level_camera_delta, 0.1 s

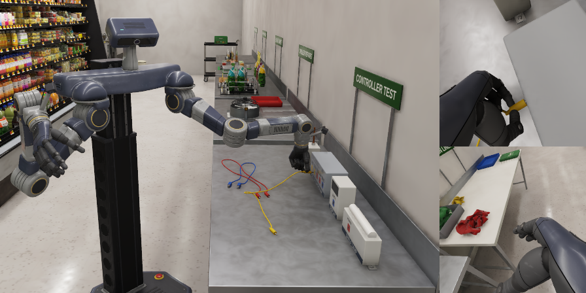R -404 389 1117, 78 63 -3, -13 10 -99, 96, tips 15 -12 123, 21 106 124, 4 106 125, -13 107 122, -28 104 102. L 382 670 1747, 16 91 -38, 15 -40 -90, 0, tips 19 -35 106, 19 -56 108, 6 -45 62, -10 -43 55, -22 -42 51. Base. Camera 706, 0 30 95, 100 -1 0

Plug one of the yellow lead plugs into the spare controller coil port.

R500500500500500500500 L505500501500500500499t501488494i502511493m500500500r500501500l501501500
